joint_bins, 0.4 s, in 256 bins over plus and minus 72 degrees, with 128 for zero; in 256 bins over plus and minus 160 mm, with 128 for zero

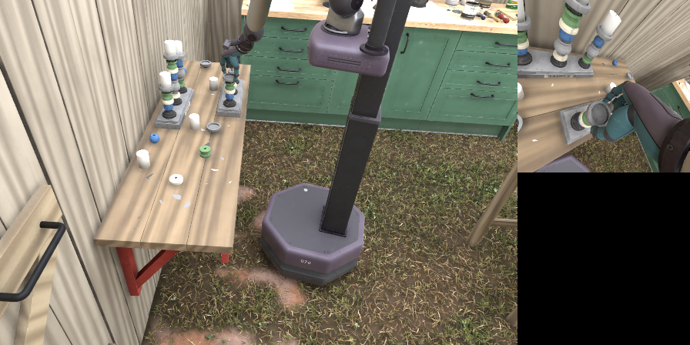R joints -45 58 -32 124 20 -16 44, 459 30 969, -1 0 -100, 84 -54 -1, 34, tips 17 12 124, 16 78 125, 7 45 62, -10 42 56, -22 42 51. Torso joints 890. Base. Camera 33 1362 1625, 16 -75 -64, -97 -25 6

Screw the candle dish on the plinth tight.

107 157 94 99 144 214 196 50 127 128 128 128 128 128 128 128 128 128 129 128 128 128 128 128 128 128 128
